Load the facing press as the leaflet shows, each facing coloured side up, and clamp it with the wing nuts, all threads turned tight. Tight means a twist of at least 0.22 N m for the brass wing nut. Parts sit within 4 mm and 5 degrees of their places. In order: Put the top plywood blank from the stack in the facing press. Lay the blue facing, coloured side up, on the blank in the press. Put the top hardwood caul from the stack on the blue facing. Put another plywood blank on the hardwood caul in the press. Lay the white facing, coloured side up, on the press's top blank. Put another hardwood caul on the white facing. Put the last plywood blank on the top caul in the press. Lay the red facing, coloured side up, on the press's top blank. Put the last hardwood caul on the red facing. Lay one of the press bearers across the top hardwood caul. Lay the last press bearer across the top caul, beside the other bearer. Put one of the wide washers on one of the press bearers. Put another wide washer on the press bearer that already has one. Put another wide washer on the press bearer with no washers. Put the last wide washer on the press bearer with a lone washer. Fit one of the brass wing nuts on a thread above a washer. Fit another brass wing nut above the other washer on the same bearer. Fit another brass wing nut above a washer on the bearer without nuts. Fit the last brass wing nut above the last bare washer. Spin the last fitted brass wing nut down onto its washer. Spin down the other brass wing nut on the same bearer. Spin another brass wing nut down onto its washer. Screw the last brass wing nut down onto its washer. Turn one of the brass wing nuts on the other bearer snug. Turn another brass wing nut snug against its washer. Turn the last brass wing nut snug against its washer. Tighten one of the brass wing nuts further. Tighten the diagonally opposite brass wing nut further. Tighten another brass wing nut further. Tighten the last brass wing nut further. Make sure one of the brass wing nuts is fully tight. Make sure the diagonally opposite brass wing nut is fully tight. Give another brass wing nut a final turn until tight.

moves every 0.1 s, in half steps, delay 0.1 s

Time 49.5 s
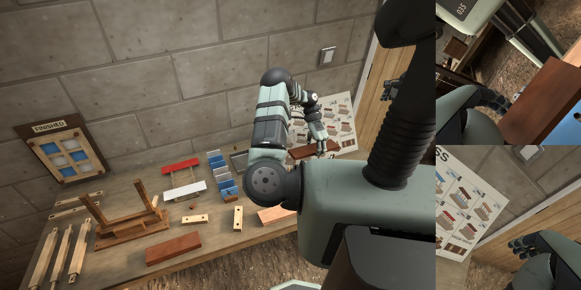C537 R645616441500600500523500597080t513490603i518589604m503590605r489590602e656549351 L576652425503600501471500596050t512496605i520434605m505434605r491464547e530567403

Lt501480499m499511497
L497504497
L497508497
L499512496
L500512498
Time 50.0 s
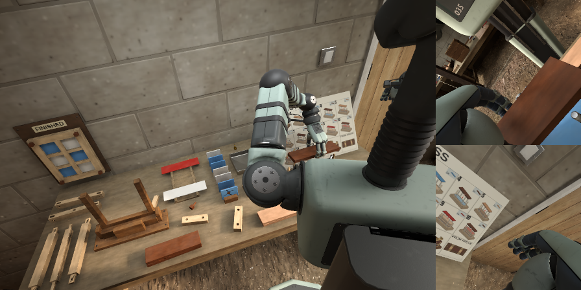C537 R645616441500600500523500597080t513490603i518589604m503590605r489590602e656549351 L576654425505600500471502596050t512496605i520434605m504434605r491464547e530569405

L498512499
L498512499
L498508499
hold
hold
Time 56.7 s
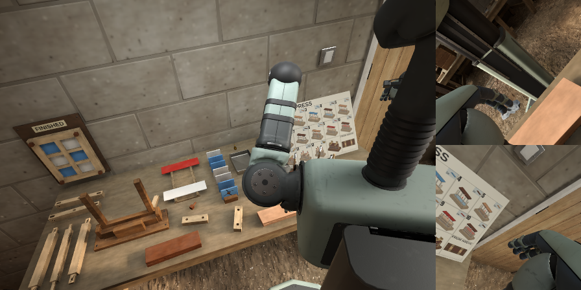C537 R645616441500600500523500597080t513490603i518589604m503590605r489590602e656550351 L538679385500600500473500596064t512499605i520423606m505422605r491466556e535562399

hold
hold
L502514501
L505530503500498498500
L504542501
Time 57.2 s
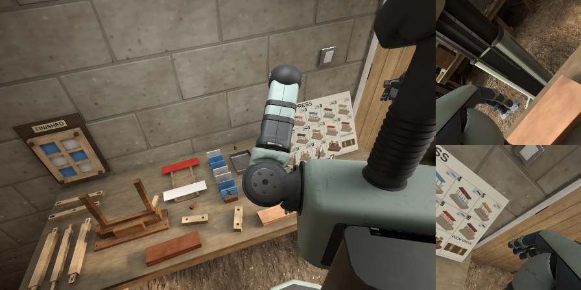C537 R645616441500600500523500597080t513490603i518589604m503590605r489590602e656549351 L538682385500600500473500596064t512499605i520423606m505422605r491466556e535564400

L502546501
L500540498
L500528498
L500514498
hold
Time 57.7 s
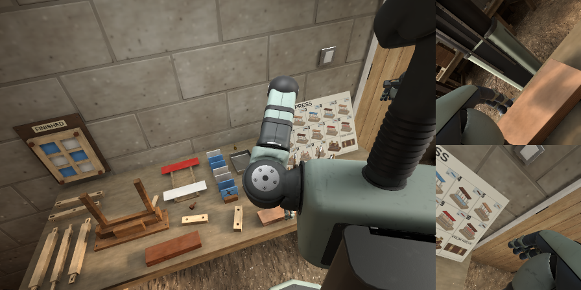C537 R645616441500600500523500597080t513490603i518589604m503590605r489590602e656549351 L539692385501600500473500596064t512499605i520423606m505422605r491466556e536574405

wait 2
Lt500498499i500501499m500504500
Lt500496499i500503499m500505500
Lt500496500i500504500m500505500
Lt500494500i500506500m500505500
Lt500494500i500506500m500505500
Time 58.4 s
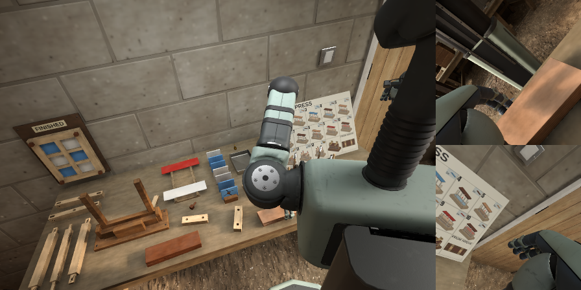C537 R645616441500600500523500597080t513490603i518589604m503590605r489590602e656550351 L539692385500600500472500596057t512496604i520425605m505427605r491466556e536575406

Lt500495500i500505500m500505500
Li500501500m500501500
Lt501489500i499504500m500504499r500500498
Lt501482499i499507500m500507499
Lt501481498i499509499m500508498r500500497
Lm500509499
Lt501482498i499510500r500500498
Lr500500498
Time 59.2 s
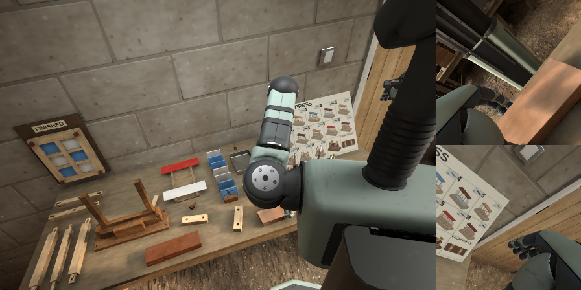C537 R645616441500600500523500597080t513490603i518589604m503590605r489590602e656549351 L539692385500600500472500596050t513492605i520429605m506429605r491466552e536575406

Lr500500498
hold
Lr500500498
hold
L500500500
Li500509499r500499498
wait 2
L500484498
L500464498m499509498r500499499
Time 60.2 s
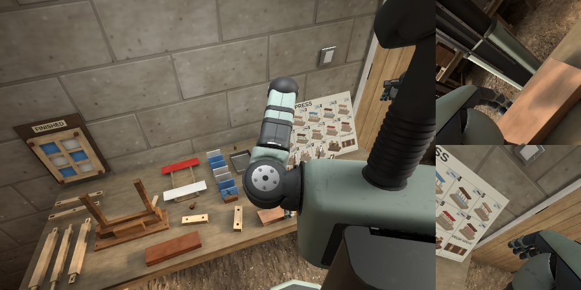C537 R645616441500600500523500597080t513490603i518589604m503590605r489590602e656550351 L539692385500600500472500596050t513492605i520429605m506429605r491465548e536575406

L500436498
L503414497
L512400499
L521396503
L537402508
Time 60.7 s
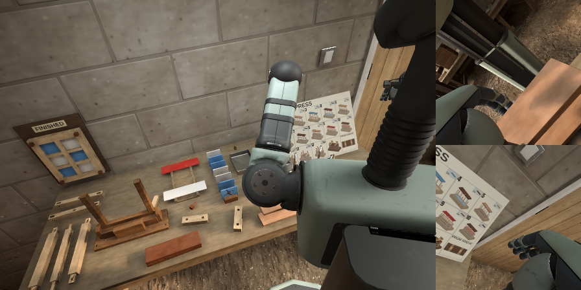C537 R645616441500600500523500597080t513490603i518589604m503590605r489590602e656549351 L540674385501600500472500596050t513492605i520430605m505430605r491464547e534558397

L554414512
L573434519
L585454527500500500500
L588466539
L584470552
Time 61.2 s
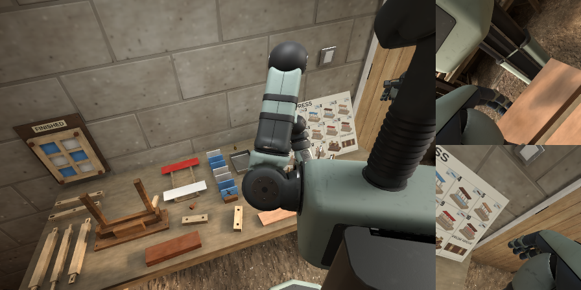C537 R645616441500600500523500597080t513490603i518589604m503590605r489590602e656550351 L557654390501600500472500596050t513492605i520430605m505430605r491464547e533547386

L569468572
L555468590
L537472602
L525480603
L517498586
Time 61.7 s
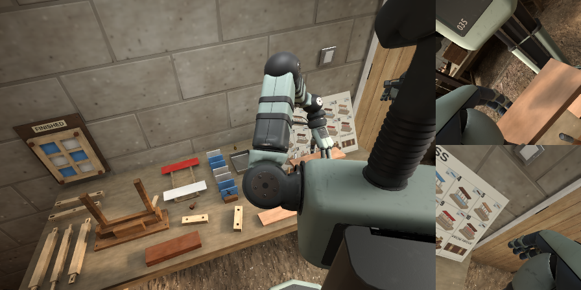C537 R645616441500600500523500597080t513490603i518589604m503590605r489590602e656549351 L574646411501600499472501596050t513492605i520430605m505430605r491464547e531556396

L511514561
L506526532
L502528510
L500518500
hold
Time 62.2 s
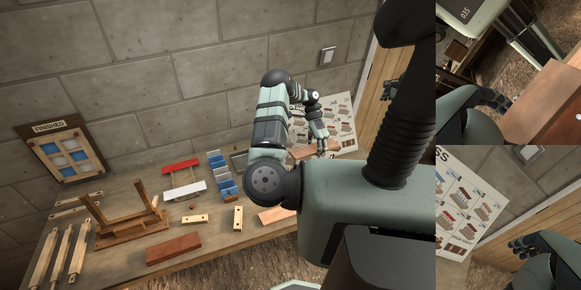C537 R645616441500600500523500597080t513490603i518589604m503590605r489590602e656549351 L577650426501600499472501596050t513492605i520430605m505430605r491464547e531568404

hold
hold
L497498497
L497500497
L499504496500502502500
L499510496499502502500
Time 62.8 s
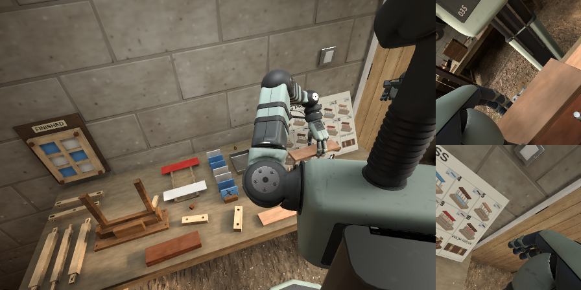C537 R645616441500600500523500597080t513490603i518589604m503590605r489590602e656549351 L576651426501600499472501596050t513492605i520430605m505430605r491464547e531569404

L499512496t500482498m500509499r500499500
L500512498
L500512498
L498512499
L498512499
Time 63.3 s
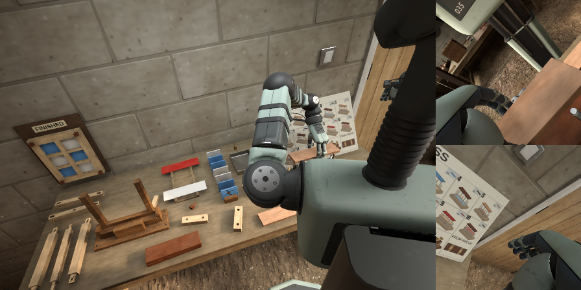C537 R645616441500600500523500597080t513490603i518589604m503590605r489590602e656549351 L577655425500600499473501596050t512492605i520430605m505429605r491464547e533571405

L497512497
L497508497
hold
hold
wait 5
L497512497500498498500
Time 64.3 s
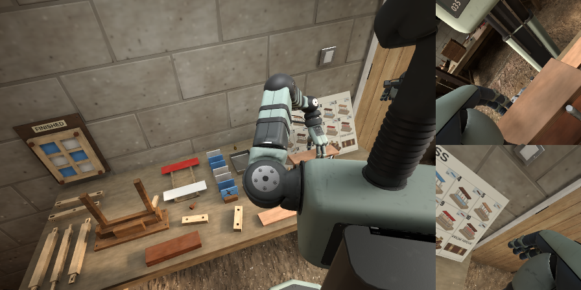C537 R645616441500600500523500597080t513490603i518589604m503590605r489590602e656549351 L577657425500600499473501596050t512492605i520430605m505429605r491464547e533572405

L495528495499496494500
L495548495
L498562499
L500570498
L500566498
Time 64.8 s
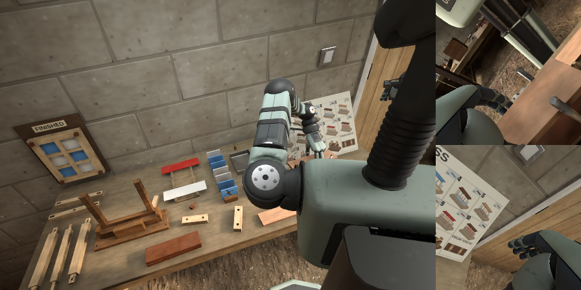C537 R645616441500600500523500597080t513490603i518589604m503590605r489590602e656549351 L576667425502600498471502596050t512492605i520430605m505429606r491464547e534578407

L500550498
L498532499t502482498i499509499m500509498
L498514499
hold
hold
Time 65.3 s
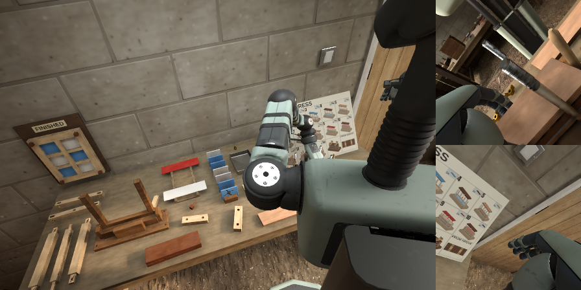C537 R645616441500600500523500597080t513490603i518589604m503590605r489590602e656549351 L576679425502600498471502596050t512492605i520430605m506430605r491464547e537586409

hold
Lt501491499i499504500m500505499
Lt499500500i500500501m500501500
Lt500501500i500499500m500499500
L497494497
L497478497t500501500i500499499m500499500
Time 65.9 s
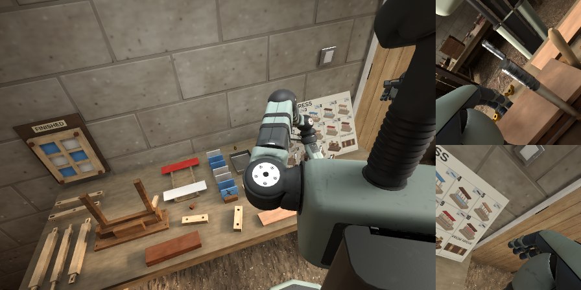C537 R645616441500600500523500597080t513490603i518589604m503590605r489590602e656549351 L576679425502600498471502596053t512494604i520428606m506428605r491464547e537586409

L497458497i500499500m500499500
L497430497t500504500i500495500m500495500
L497410497t500505500i500494500m500494500r500501504
L491404498i500496500
L483412496500496500500r500501504
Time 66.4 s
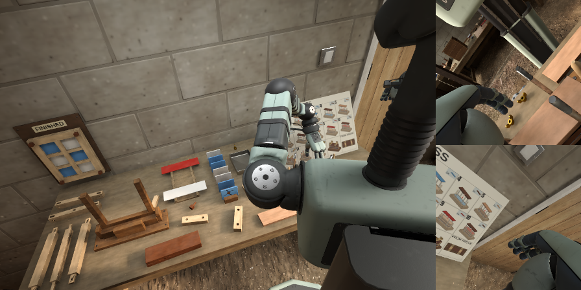C537 R645616441500600500523500597080t513490603i518589604m503590605r489590602e656549351 L576663425502600498471502596062t512498605i520423605m506423605r491464549e534576407

L460426495500486500500r500501504
L435440495500476500500r500501504
L408460495498464500500t501500500r500501504e419444479
L394478495498452500500
L390496496500444500500
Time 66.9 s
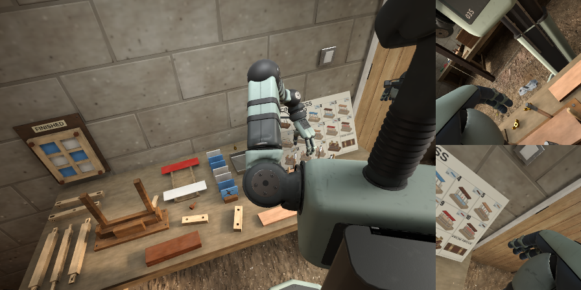C537 R645616441500600500523500597080t513490603i518589604m503590605r489590602e656549351 L561647424502600499451502587064t512499605i520422605m506422605r492466555e521560401

L392506497500440500500
L396512496500436500500
L400516495500432500500
L404518496500430500500
L406518496500430500500
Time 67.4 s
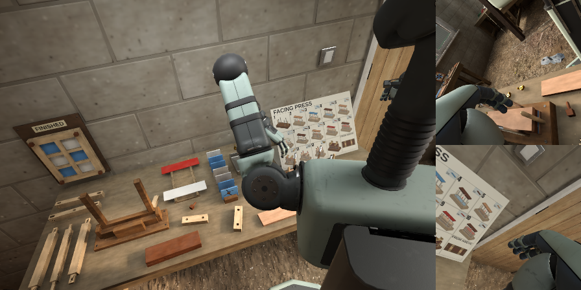C537 R645616441500600500523500597080t513490603i518589604m503590605r489590602e656550351 L533650424503600500411502546064t513499605i520422605m506422605r492466555e498551392

L408518495500428500500
L409518497500426500500
L409518497500426500500
L411518497500426500500
L413520496498426500500e459502465
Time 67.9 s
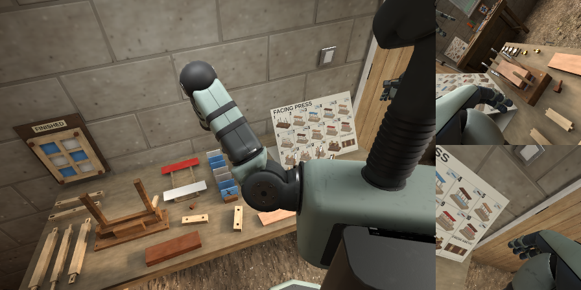C537 R645616441500600500523500597080t513490603i518589604m503590605r489590602e656550351 L508655423502600501402503480064t513499605i520422605m506422605r492466555e479550381

L413520496498426500500e486500485
L411518497500426500500e505498505
L411518497500426500500e514502517
L411518497500428500500e509508518
L409520497500430500500e503514522
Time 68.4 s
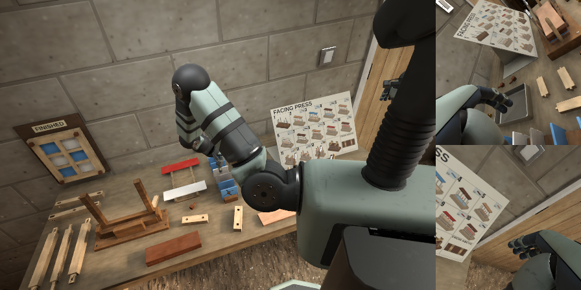C537 R645616441500600500523500597080t513490603i518589604m503590605r489590602e656550351 L484660422501600501437502422064t513499605i520422605m506422605r492466555e475550377

L404520496500432500500e491516514
L400522495498432500500
L399524498498436500500
L399528498500440500500
L396530496500446500500
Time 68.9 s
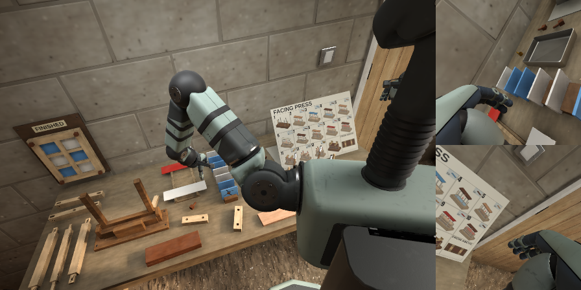C537 R645616441500600500523500597080t513490603i518589604m503590605r489590602e656550351 L458666421500600501493501400064t513499605i520422605m506422605r492466555e471554380

L398534496500452500500
L413538496500464500500
L434540498500476500500
L463538499500488502500
L487534499
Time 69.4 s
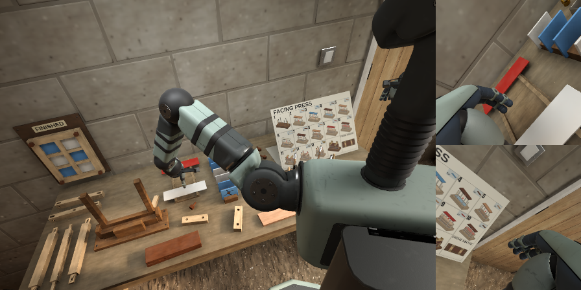C537 R644616441500600500523500597080t513490603i518589604m503590605r489590602e656550351 L435677420500600501527501404064t513499605i520422605m506422605r492466555e462565380

L500520498
L503504497500500500500
hold
hold
L501498498
hold
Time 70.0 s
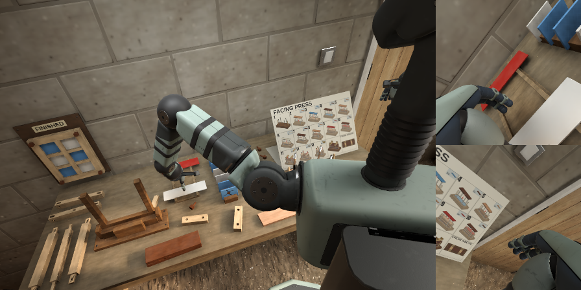C537 R645616441500600500523500597080t513490603i518589604m503590605r489590602e656550351 L434680420500600501528501404064t513499605i520422605m506422605r492466555e460569380

L504498499
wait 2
L503498497
hold
L501498498
L499506496
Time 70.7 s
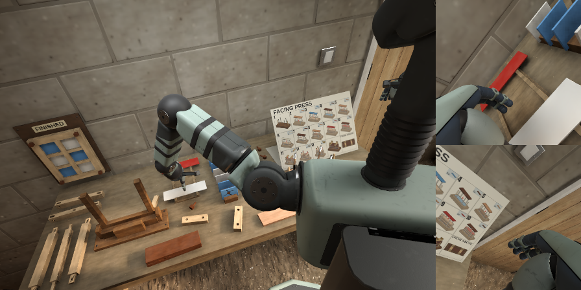C537 R645616441500600500523500597080t513490603i518589604m503590605r489590602e656550351 L435680420500600501528501404064t513499605i520422605m506422605r492466555e460569380

L501522494500498500500
L500536492
L501544494
L499542496e475538492
L500532498
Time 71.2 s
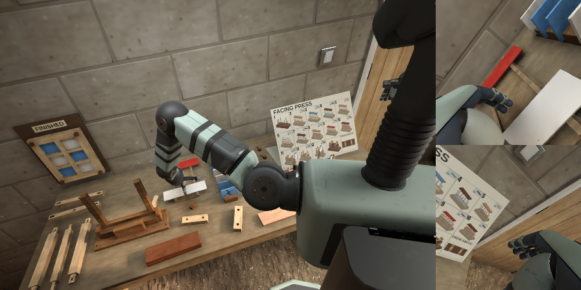C537 R645616441500600500523500597080t513490603i518589604m503590605r489590602e656550351 L434687419500600501529501404064t513499605i520422605m506422605r492466555e457574380

L502518500
hold
hold
hold
hold
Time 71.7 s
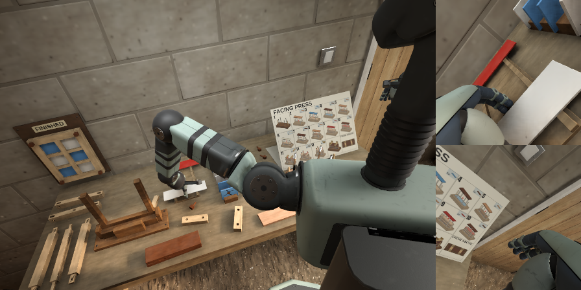C537 R645616441500600500523500597080t513490603i518589604m503590605r489590602e656550351 L434692419500600501529501404064t513499605i520422605m506422605r492466555e454579379

Lt500497500i500504500m500503500
Lt500495500i500505500m500505500
Li500505500
L501498498t500495500i500505500m500505500
Lt500495500i500505500m500505500
Li500505500m500505500
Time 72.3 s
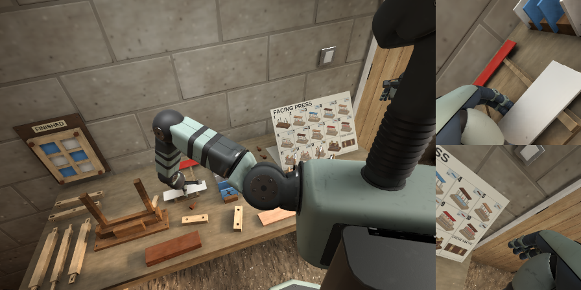C537 R645616441500600500523500597080t513490603i518589604m503590605r489590602e656550351 L434692419500600501529501404054t513495605i520428605m506427605r492466555e454579379

Lt500499500i500501500m500501500
Lt500495500i500502500m500501499r500500499
Lr500500497
Lt500494500
Lm500502500
Lr500499498
hold
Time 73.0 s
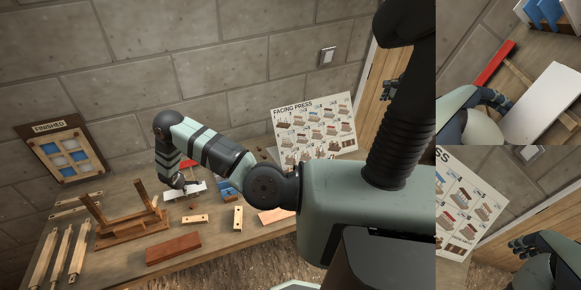C537 R645616441500600500523500597080t513490603i518589604m503590605r489590602e656550351 L434692419500600501529501404052t513494604i520429605m506429605r492465552e454579379

L501496498
L501492498
L501480498
L501466498
L510450498500502500500
L519436495500506500500
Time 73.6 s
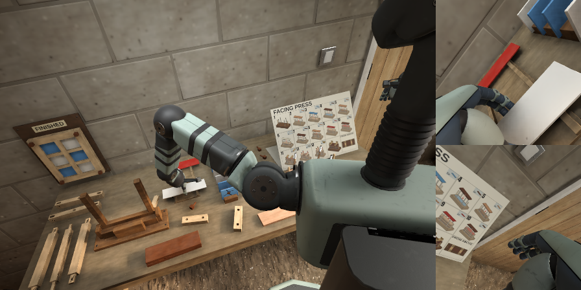C537 R644616441500600500523500597080t513490603i518589604m503590605r489590602e656550351 L434688419500600501529501404052t513494604i520429605m506429605r492465551e456576379

L538426497500516500500
L559424498500528500500
L578428500500540500500
L590438499500550500500
L597448499502558500500
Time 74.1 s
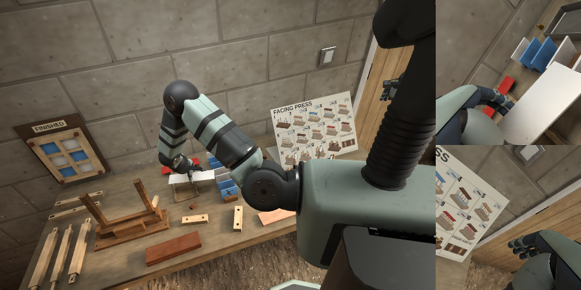C537 R645616441500600500523500597080t513490603i518589604m503590605r489590602e656550351 L449669420500600501505501400052t513494604i520429605m506429605r492465551e466560380

L598458499502562500500
L598466499500564500500
L599472501500566500500
L597474501500570500500
L595476500500572500500
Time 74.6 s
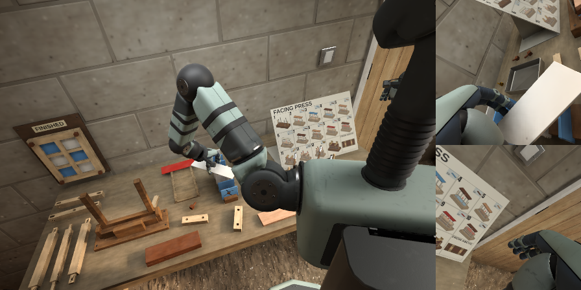C537 R645616441500600500523500597080t513490603i518589604m503590605r489590602e656549351 L475660421501600501449501414052t513494604i520429605m506429605r492465551e477551381

L592478498500572500500
L593478500500572500500t501495500i499503500
L593478500500572500500
L593478500500572500500
L590478499498574500500
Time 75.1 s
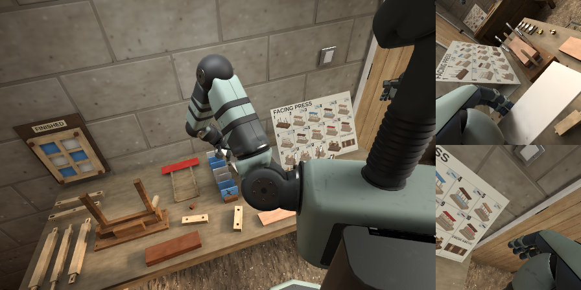C537 R645616441500600500523500597080t513490603i518589604m503590605r489590602e656549351 L499654422501600500407501464052t513494604i520429605m506429605r492465551e489549386

L590478499498574500500
L590478499500572500500
L593478500500572500500
L593478500500570502500
L595478500500570502500
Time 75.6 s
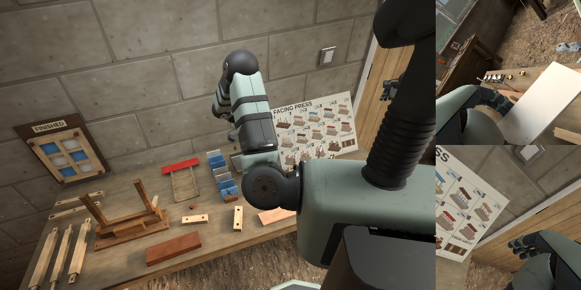C537 R645616441500600500523500597080t513490603i518589604m503590605r489590602e656549351 L524649423500600498405500531052t513494604i520429605m506429605r492465551e505549392

L597478499500568500500
L599480501500566500500
L601482500500562500500
L603484502500558500500
L605490501500552500500
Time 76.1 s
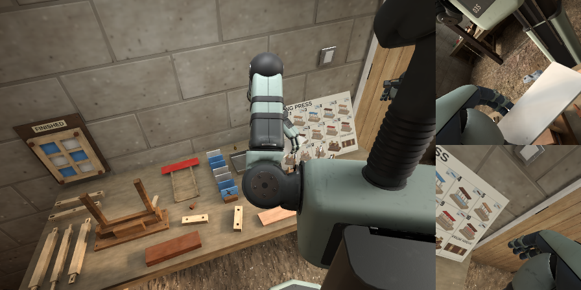C537 R645616441500600500523500597080t513490603i518589604m503590605r489590602e656549351 L551644424498600499440500580052t513494604i520429605m506429605r492465551e521554397

L608500503500546500500
L595512502500536500500
L572528501502524500500
L543538498502512500500
L518540498
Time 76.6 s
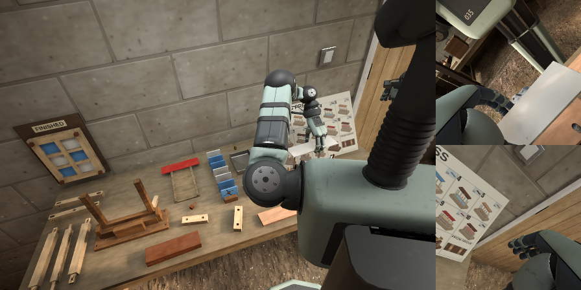C537 R645616441500600500523500597080t513490603i518589604m503590605r489590602e656549351 L575647425498600499470500595052t513494604i520429605m506429605r492465551e533569404

L503530497500502498500
hold
hold
hold
hold
hold
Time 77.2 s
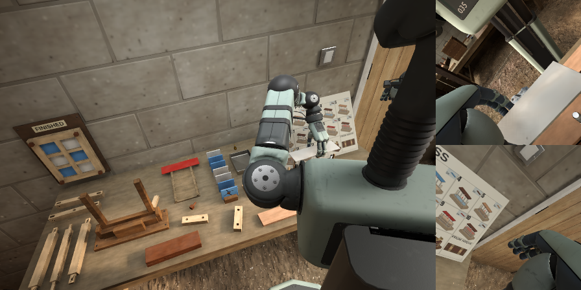C537 R645616441500600500523500597080t513490603i518589604m503590605r489590602e656549351 L577652425498600499471500596052t513494604i520429605m506429605r492465551e536573405

hold
L493500498
hold
hold
Lt499495500i501502500m499502500
hold
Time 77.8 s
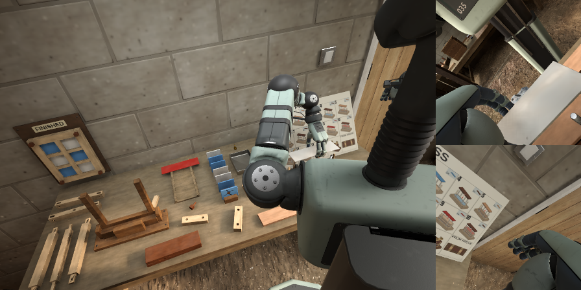C537 R645616441500600500523500597080t513490603i518589604m503590605r489590602e656549351 L576653425498600499471500596052t513494604i520429605m506429605r492465551e536573405

hold
L499506494498500500500
L498512492496500499500
L499514494
L497512497
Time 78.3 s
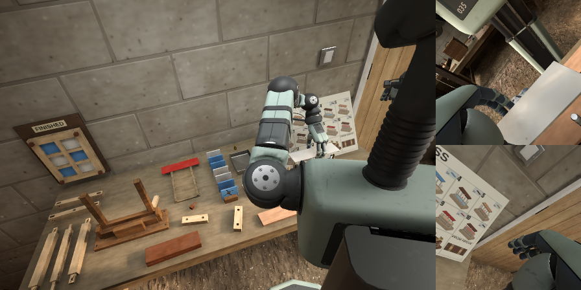C537 R645616441500600500523500597080t513490603i518589604m503590605r489590602e656549351 L576654425498600497471502596052t512494604i521429605m505429605r492465551e536574406

L498512499
L497512497
L499514496
L499514496
hold
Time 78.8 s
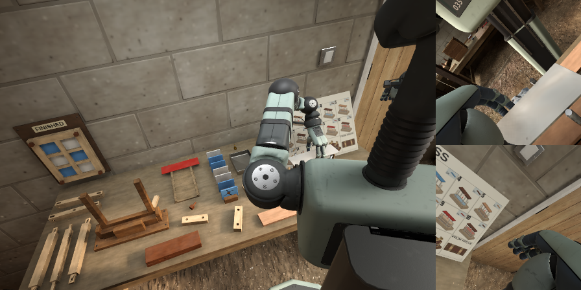C537 R645616441500600500523500597080t513490603i518589604m503590605r489590602e656549351 L576658425499600497471502596052t512494604i521429605m505429605r492465551e537577406

Lt501495500i499503500
hold
hold
L497488497
L497478497
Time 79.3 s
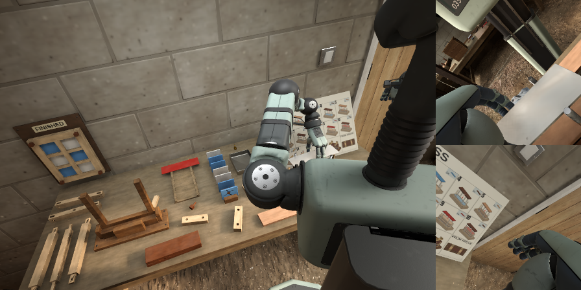C537 R645616441500600500523500597080t513490603i518589604m503590605r489590602e656549351 L576659425499600497471502596052t513494604i520429605m505429605r492465551e537577406

L497472497
L497474497
L498482499
hold
hold
